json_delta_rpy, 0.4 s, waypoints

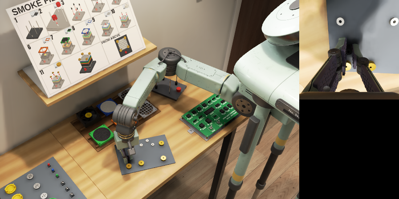R 419 449 25, 0 0 -100, -35 -94 0, 9. Base. Camera -254 884 1164, 54 -44 -71, -62 -78 1

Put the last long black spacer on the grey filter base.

{"arm": {"position": {"x": -0.2, "y": -0.6, "z": 3.6}, "rotation": {"roll": 2.9, "pitch": -0.9, "yaw": 0.0}, "grip": 0.05}, "base": {"forward": -0.1, "left": 0.0, "turn_left": 0.0}}
